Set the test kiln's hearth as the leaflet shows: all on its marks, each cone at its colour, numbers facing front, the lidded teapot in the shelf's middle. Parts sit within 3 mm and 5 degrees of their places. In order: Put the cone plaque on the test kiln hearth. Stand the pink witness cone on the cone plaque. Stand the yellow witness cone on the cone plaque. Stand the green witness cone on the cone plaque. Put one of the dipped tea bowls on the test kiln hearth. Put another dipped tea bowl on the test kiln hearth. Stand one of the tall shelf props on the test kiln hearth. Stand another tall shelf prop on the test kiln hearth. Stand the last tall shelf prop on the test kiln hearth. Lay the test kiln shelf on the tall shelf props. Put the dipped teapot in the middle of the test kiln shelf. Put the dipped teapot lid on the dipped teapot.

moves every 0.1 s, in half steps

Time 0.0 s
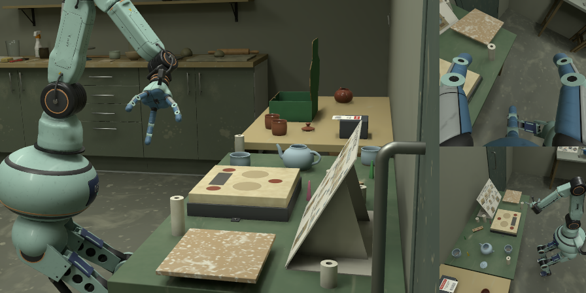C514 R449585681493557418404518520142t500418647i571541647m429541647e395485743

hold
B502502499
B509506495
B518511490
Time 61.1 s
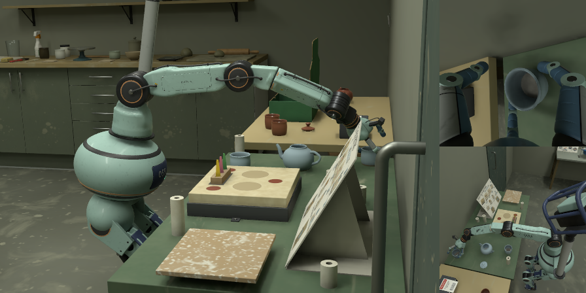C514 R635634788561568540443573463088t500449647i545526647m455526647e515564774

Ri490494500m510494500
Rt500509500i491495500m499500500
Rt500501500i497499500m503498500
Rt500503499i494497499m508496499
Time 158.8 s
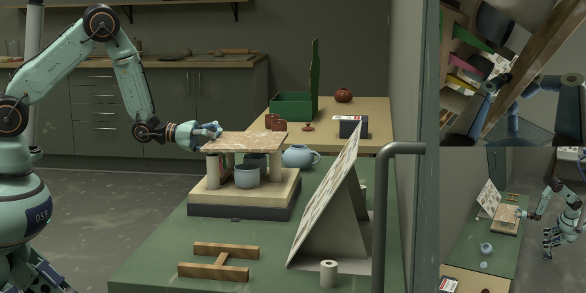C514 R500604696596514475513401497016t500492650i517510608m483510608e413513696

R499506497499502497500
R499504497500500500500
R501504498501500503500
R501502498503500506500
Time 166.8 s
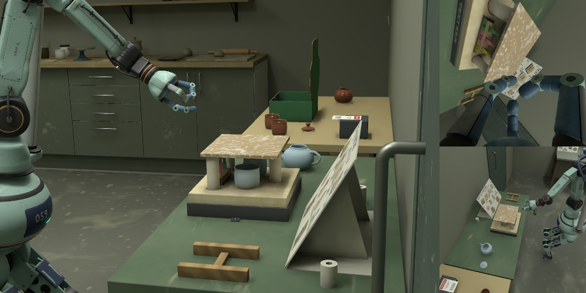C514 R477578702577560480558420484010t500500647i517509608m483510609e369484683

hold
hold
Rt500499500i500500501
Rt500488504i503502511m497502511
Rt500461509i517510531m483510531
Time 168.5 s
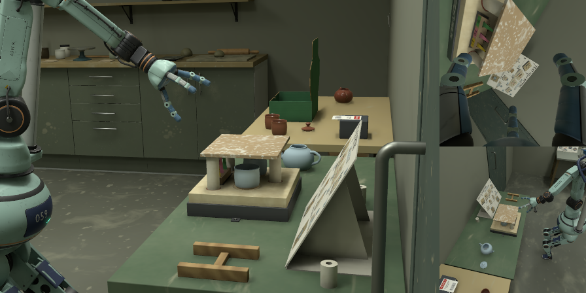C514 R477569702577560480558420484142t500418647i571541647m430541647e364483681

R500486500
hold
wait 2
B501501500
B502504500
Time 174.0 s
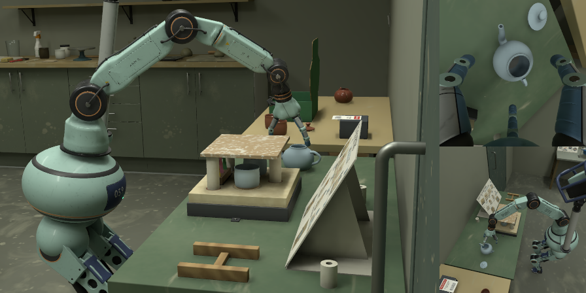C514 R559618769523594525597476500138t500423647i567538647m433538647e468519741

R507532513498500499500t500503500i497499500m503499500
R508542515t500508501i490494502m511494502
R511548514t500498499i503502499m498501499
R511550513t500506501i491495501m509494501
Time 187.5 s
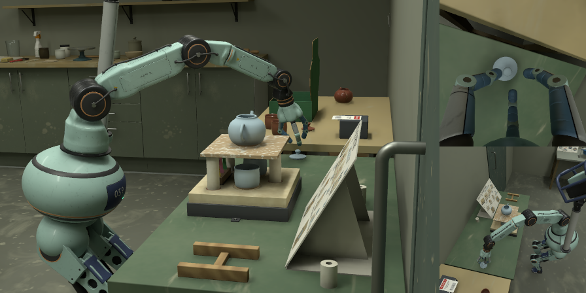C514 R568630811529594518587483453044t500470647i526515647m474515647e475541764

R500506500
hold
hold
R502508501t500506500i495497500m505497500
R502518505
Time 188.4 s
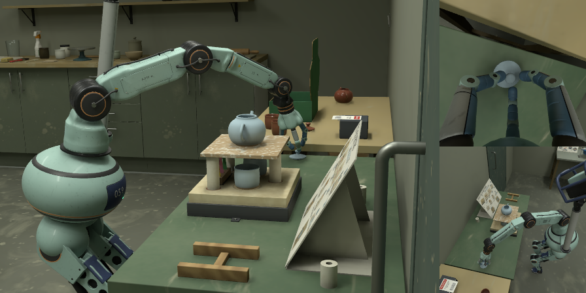C514 R568638812528594518587483453026t500478645i518510645m482511645e477547766

R500524500
R500520500
R500512500
R499510502
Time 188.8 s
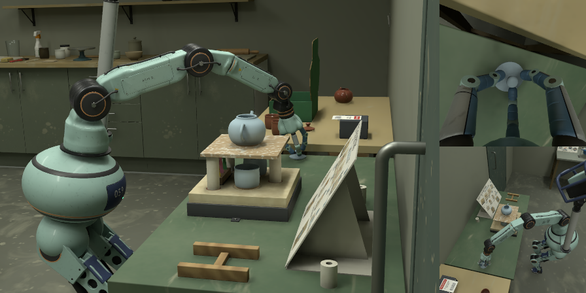C514 R568641812529594518586483453030t500476647i520512646m480511646e477549766

hold
Rt500499500
Rm498501501
hold
Rt500504500i496498500m502498501
hold
Ri496498500
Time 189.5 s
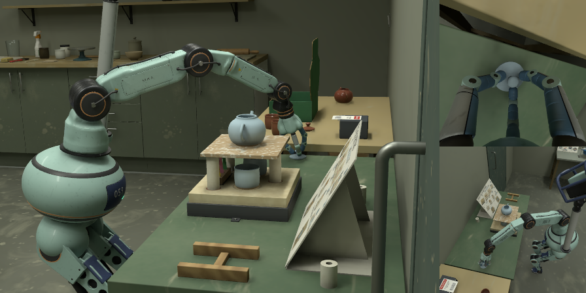C514 R568641812529594518586483453027t500479647i517510647m481512646e477549766

Rt500505500i496497500m503497500
Rt500505500i496497500m504497500
Rt500505500i496497500
R502510501t500506500i499500500m504496500
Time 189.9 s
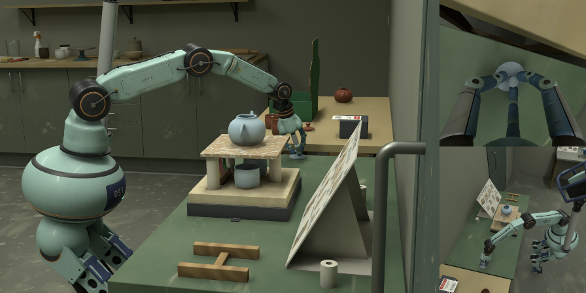C514 R568641812529594518587483453022t500482647i515508647m482512647e477549766

Rt500506500m504496500
Rt500507499m505495499
Rt500503499m505495499
Rm505494499
Rt500504499i497498499m502496499
Rt500508497i493496497m506495497
Rt500511495i489494494m510493494
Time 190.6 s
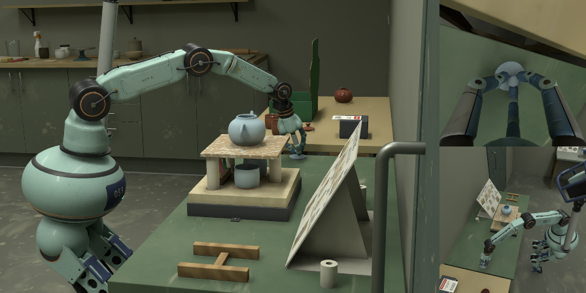C514 R568641812528594518587483453018t500484648i514508647m485511647e477549766

Rt500512494i488493493m512491493
R502506501t500511495m510491494
R502498501i489493494
R502484501501498498500
R502468501
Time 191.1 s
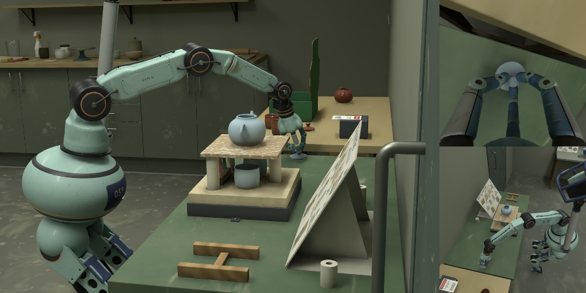C514 R568640812528594519587483453015t500486647i513508646m486510646e477548766

R500456500
R500454500
R500460500
R500472500
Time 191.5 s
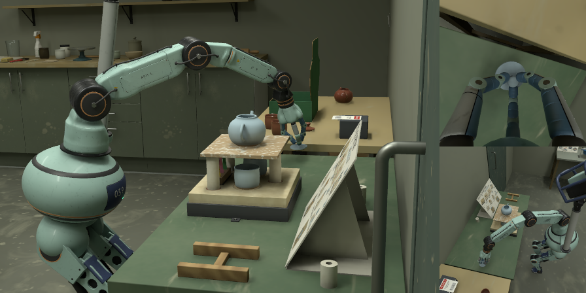C514 R568631812529594519587483454015t500485647i513508646m486510646e475542765

R500484500
hold
Rm511493495
hold
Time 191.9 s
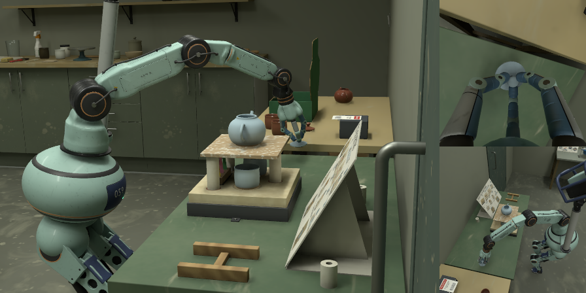C514 R568629812529594519587483454015t500486647i513508646m486510646e475541765

R500498500
R499482497500502500500
R496460491500504500500
R491434478499508502500
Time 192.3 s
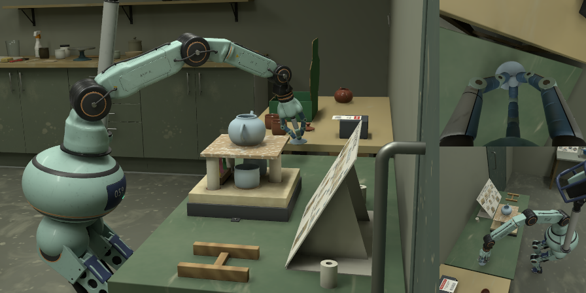C514 R568626812529594519586483453015t500486647i513508646m486510647e474539764

R484416465499510502500
R478410450499512502500
R472412436499514502500
R467418424499518502500
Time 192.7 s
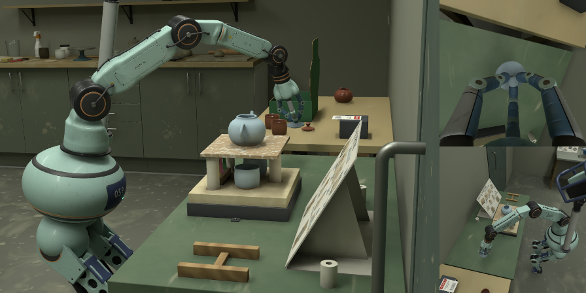C514 R563605801530594516581483445015t500486647i513508646m486510647e467523758

R462426417498518504500
R459432409498518504500
R459440409498520504500
R458444404498522504500i491493495m512493494
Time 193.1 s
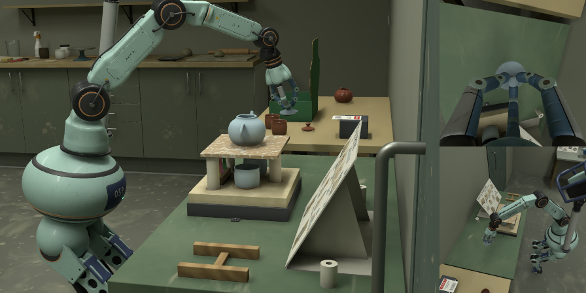C514 R555590781531594511573484433015t500486647i513508646m486510647e456507747

R458450404498522504500
R457452401498522504500
R457456401498522504500
R456460398498522504500
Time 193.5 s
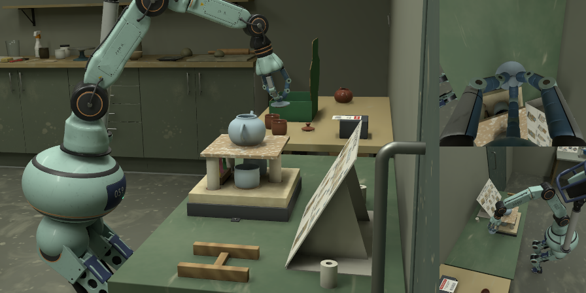C514 R547581762531595506563484424015t500486647i514507646m486510647e444497739

R454464397498522504500
R456466398498522504500
R455468396498522504500
R453472395498522504500
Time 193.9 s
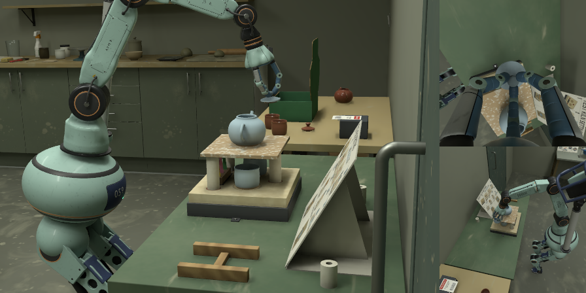C514 R536572736529596500548485413015t500486647i514507646m487510647e433490732

R453478395498520504500
R455482396499518502500
R457486396499518502500
R457492401498516504500
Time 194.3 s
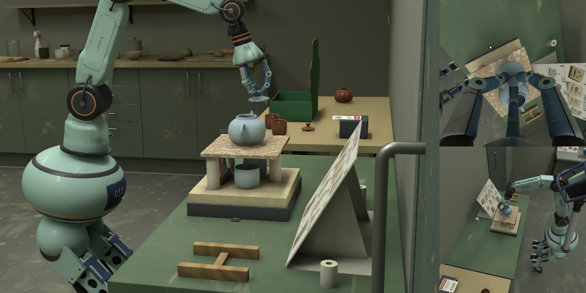C514 R527569716528596496537486408015t500486647i514507646m487510647e425487728

R461498410498512504500
R468504423499510502500
R473510439497508501500
R481516459497506501500
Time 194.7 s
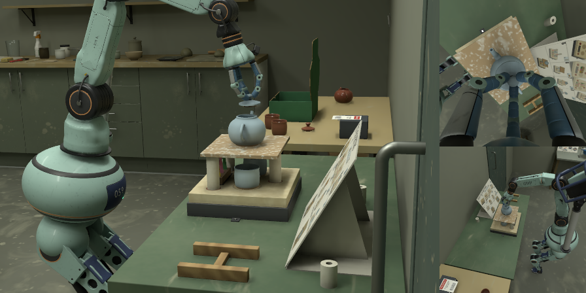C514 R519569696526596493528486405015t500486647i514507646m487510647e422486726

R488518471
R493516483500502500500
R496510491
R499506497
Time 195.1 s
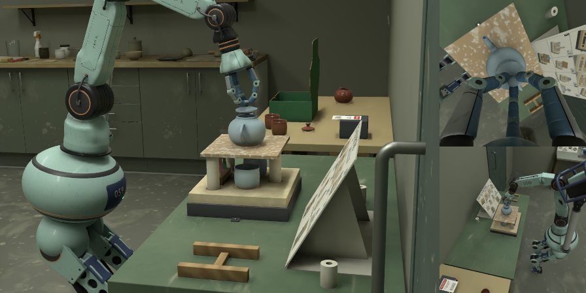C514 R517572691526596493526486405015t500486647i514507646m487510647e422486726

R500502500
hold
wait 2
R500500500499500502500
R500502500i490494495m510492494
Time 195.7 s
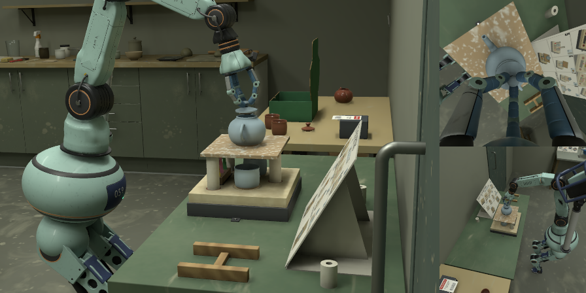C514 R517573691526596492526485405015t500486647i514507646m487510647e423486726

R502506501
R500510500499500502500
R500510500
R500510500
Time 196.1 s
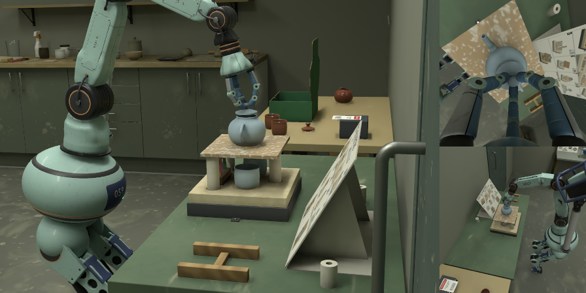C514 R517574691525597492526485405015t500486647i513507646m486510647e423487725

R500510500
R500510500
R500508500
R500506500
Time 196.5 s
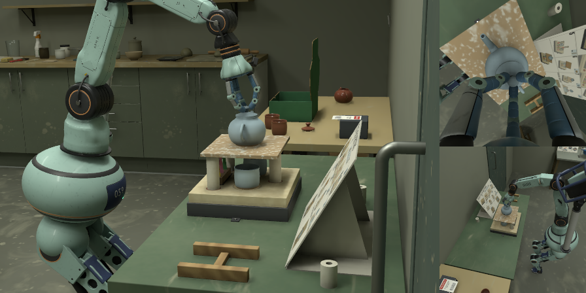C514 R517576691525597492526485405015t500486647i514507646m486510647e424487725

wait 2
Rt500505498i495497498m506496497
Rt500499500i499500500m500500501
Rt500498500i502501500m498501500
Rt500496500i503502500m496502500
Rt500490499i508505499m492504499
R500502500i508505500m492503500
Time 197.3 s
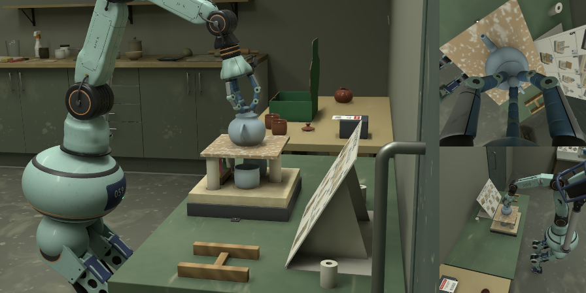C514 R517577691525597492526485405025t500480647i517510646m482512647e424487725

Rt500494500i505503500m496501500
Rt500499500i501501500
R500494500
R503484499m500499500
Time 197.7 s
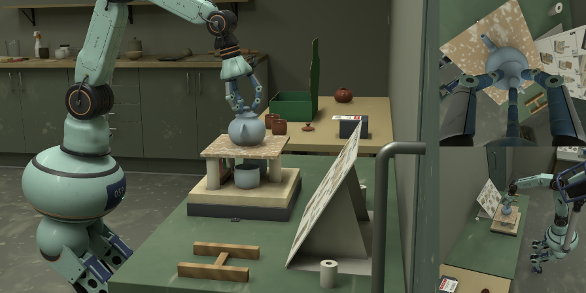C514 R517576691525597492526485405035t500475647i522513646m478513647e424487725

R500470500
R496452503
R484442505
R469436508
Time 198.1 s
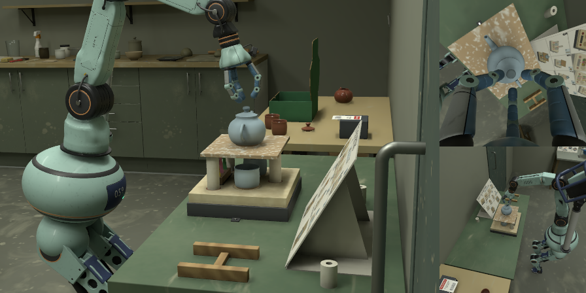C514 R516567692525597492526485405035t500475647i522513646m478513647e420486727

R452442514
R441450514
R443460513
R458474512
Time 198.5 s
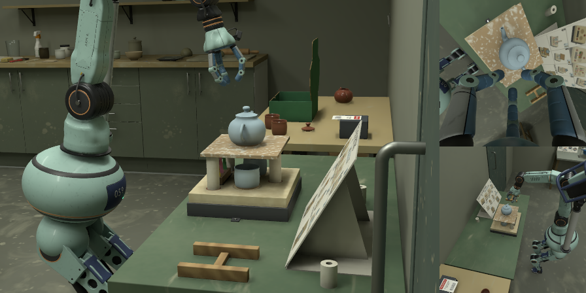C514 R504556694525596492526485405035t500475647i522513646m478513647e408482731

R476486508
hold
R498498499
hold
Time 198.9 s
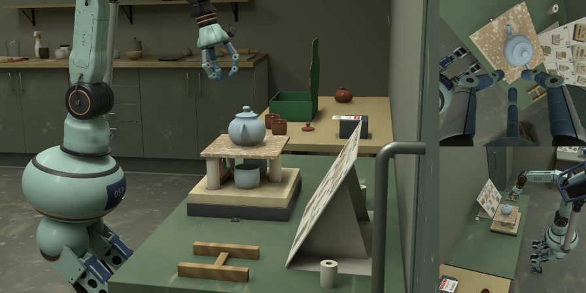C514 R501554695525597492526485405035t500475647i522513646m478513647e405482733

hold
hold
hold
hold
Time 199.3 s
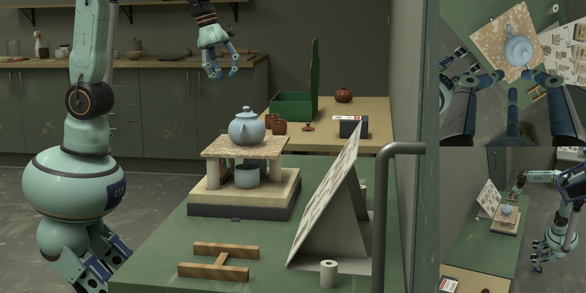C514 R501554695525597492526485405035t500475647i522513646m478513647e405482733

hold
hold
hold
hold
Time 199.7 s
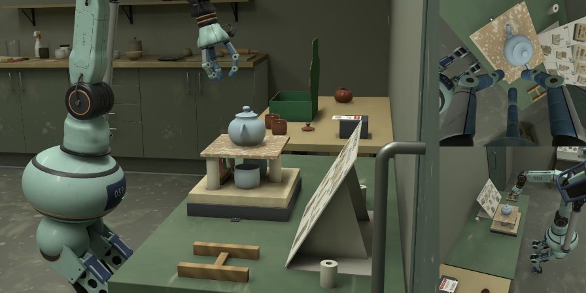C514 R501554695525597492526485405035t500475647i522513646m478513647e405482733

done
